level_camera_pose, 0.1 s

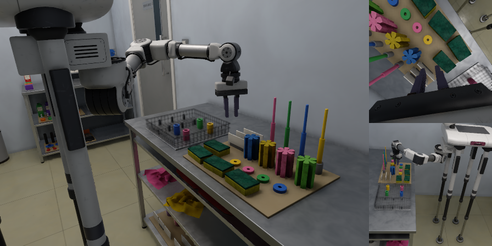R 163 291 901, 2 100 -7, -100 2 -3, 23. Base. Camera 471, -2 33 94, 100 5 0
R541573475502600493400502497023 B500500500

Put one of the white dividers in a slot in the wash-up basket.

R544579480503600492402502479023
